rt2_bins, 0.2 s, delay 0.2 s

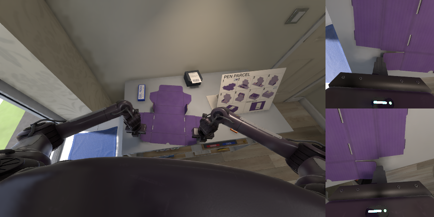R 359 -201 809, 0 -1 -100, 0 -100 1, 0. L 360 175 810, 0 2 -100, 0 -100 -2, 0. Base. Camera 123 5 1537, 52 4 -86, 8 -100 0

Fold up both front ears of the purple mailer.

0 128 120 119 128 128 128 254 129 137 119 128 128 128 255 128 128 128
